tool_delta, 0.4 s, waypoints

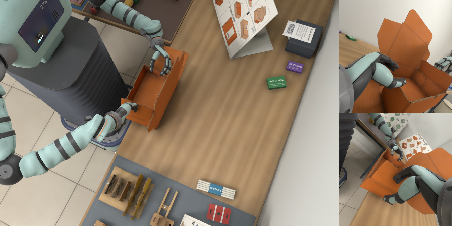R -259 1094 391, 5 100 7, 59 -9 80, 47, tips 13 9 104, 18 69 105, 4 68 106. L -158 1138 597, -38 17 -91, -90 16 40, 34, tips 15 -18 104, 18 -63 105, 4 -64 105. Base. Camera 1212, -9 94 34, 100 9 0

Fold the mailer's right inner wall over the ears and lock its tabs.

R503521518490501499501t501500500i500502500m499502499 L498501501500500500501t497502500i500500500m500501499 B500501500
